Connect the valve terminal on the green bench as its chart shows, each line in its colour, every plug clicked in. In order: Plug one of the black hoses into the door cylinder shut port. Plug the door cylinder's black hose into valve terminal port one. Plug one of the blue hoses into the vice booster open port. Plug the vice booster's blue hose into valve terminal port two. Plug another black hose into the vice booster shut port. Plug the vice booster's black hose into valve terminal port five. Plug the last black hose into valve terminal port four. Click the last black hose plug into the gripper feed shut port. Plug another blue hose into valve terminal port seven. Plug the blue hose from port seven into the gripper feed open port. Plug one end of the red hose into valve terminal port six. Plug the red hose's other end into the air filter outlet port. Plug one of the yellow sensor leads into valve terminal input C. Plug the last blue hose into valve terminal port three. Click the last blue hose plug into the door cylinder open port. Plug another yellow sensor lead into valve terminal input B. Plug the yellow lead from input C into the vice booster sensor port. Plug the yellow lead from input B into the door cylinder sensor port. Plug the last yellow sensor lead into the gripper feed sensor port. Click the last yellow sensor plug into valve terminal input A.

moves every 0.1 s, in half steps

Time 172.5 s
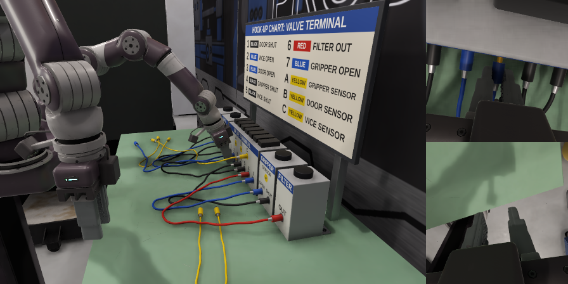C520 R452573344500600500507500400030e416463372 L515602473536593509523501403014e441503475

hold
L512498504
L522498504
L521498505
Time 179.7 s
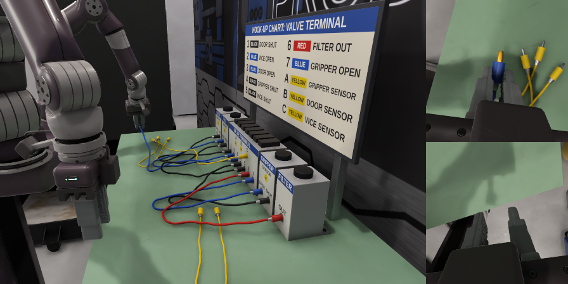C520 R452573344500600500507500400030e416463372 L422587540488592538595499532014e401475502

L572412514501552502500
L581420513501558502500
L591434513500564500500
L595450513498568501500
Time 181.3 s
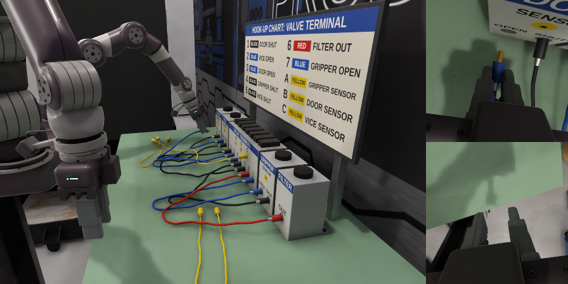C520 R452573345500600500507500400030e416463372 L492601548537592509523500403014e427496519

L514524503
hold
hold
hold
hold
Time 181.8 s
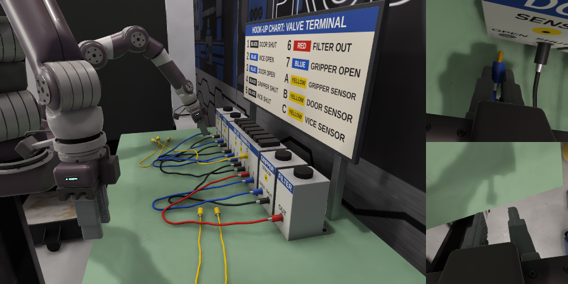C520 R452573345500600500507500400030e416462372 L493602548538592509523500403014e429499519

hold
L508498497
L517496496
L516496499
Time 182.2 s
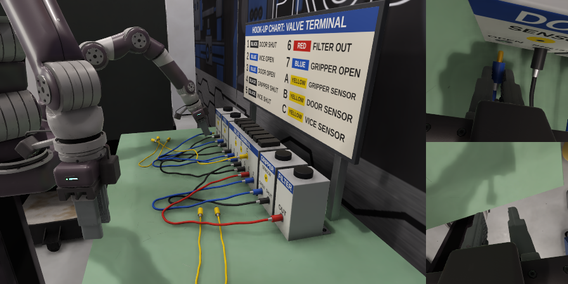C520 R452573345500600500507500400030e416463372 L495602548537592509523500403014e430500519

L510496501
L508498502
L511498502
L512498504
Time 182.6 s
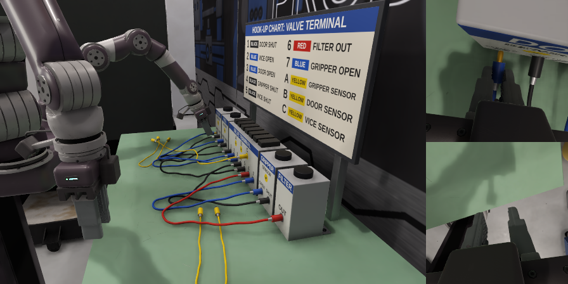C520 R452573345500600500507500400030e416463372 L498602548537592509522500403014e431502519

L512496504
L508498502
hold
hold
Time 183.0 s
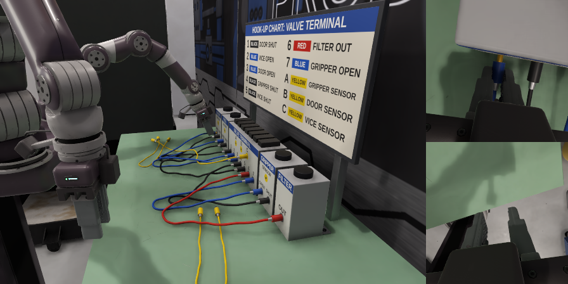C520 R452573345500600500507500400030e416463372 L499602549537592509523500403014e431503519

hold
L511498502
L519500504
L521498505
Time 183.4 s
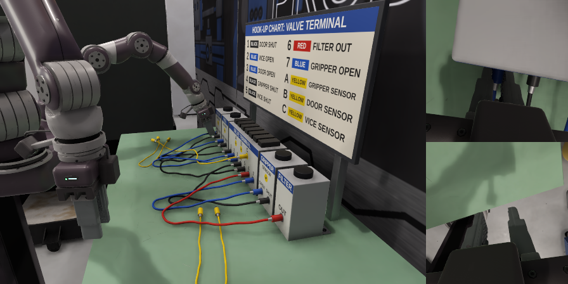C520 R451573345500600500507500400030e416463372 L500602549536593508523500403014e432504519

L521498505
hold
L514496503502500496500
hold
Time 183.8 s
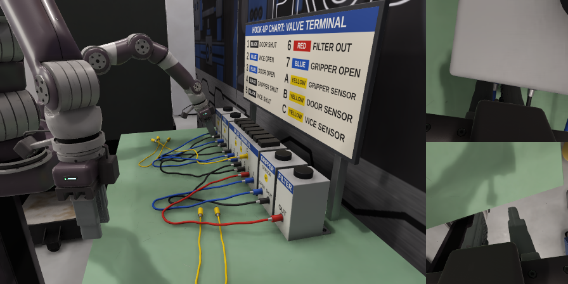C520 R451573344500600500507500400030e416463372 L501602549536593508522500403014e433505519

hold
L503496501
L494498499
L496498498
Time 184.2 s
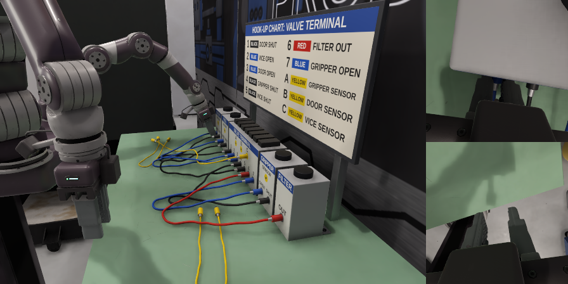C520 R452573345500600500507500400030e416463372 L501602549537592509522500403014e432504519

L499498498500500500515
L500498500500500500513
hold
hold
L497498499
